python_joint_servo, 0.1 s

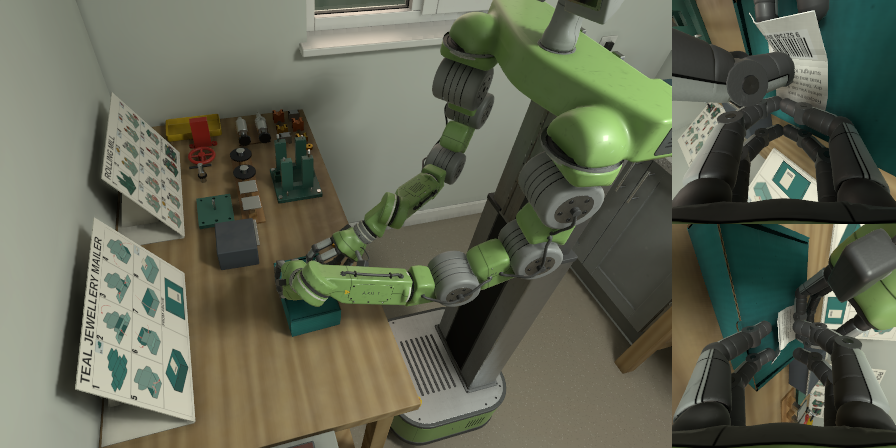R joints -38 -43 59 90 -8 -76 61, 485 -19 958, 76 4 -64, 64 1 76, 23, tips 18 -21 146, 18 18 146, -18 18 146, -18 -19 147. L joints -7 -1 49 55 72 -103 -49, 568 -27 940, 16 -66 -73, 8 75 -66, 0, tips 19 2 141, 18 -9 147, -18 -7 145, -18 6 145. Torso joints 762. Base. Camera 665 683 1893, -21 -66 -72, -96 27 4
right.servo_j([-0.668, -0.746, 1.024, 1.562, -0.137, -1.327, 1.056])
right.gripper.move(0.023)
right.move_thumb(0.018, -0.021, 0.146)
right.move_index(0.018, 0.018, 0.146)
right.move_middle(-0.018, 0.018, 0.146)
right.move_ring(-0.018, -0.019, 0.147)
left.servo_j([-0.130, -0.019, 0.852, 0.954, 1.255, -1.800, -0.851])
left.gripper.move(0.000)
left.move_thumb(0.019, 0.002, 0.141)
left.move_index(0.018, -0.009, 0.147)
left.move_middle(-0.018, -0.007, 0.145)
left.move_ring(-0.018, 0.006, 0.145)
torso.move(0.762)
base.move(0.000, 0.000, 0.000)

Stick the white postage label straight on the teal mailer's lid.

right.servo_j([-0.672, -0.751, 1.026, 1.565, -0.137, -1.335, 1.063])
right.gripper.move(0.026)
right.move_thumb(0.018, -0.021, 0.147)
right.move_index(0.018, 0.021, 0.147)
right.move_middle(-0.018, 0.022, 0.147)
right.move_ring(-0.018, -0.023, 0.147)
left.servo_j([-0.130, -0.020, 0.843, 0.953, 1.249, -1.790, -0.863])
left.move_thumb(0.019, 0.009, 0.144)
left.move_index(0.018, -0.004, 0.145)
left.move_middle(-0.018, -0.004, 0.143)
left.move_ring(-0.018, 0.003, 0.143)
